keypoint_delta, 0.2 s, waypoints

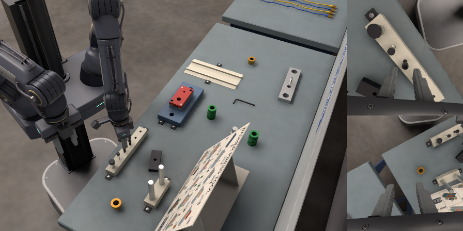R -309 816 635, 0 100 0, 77 0 64, 35. L -195 1076 851, 1 100 0, -35 0 94, 26. Base. Camera 1165, 0 74 68, 100 0 0

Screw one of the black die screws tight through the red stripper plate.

R500500500 L499520499500499500501499500 B500500500
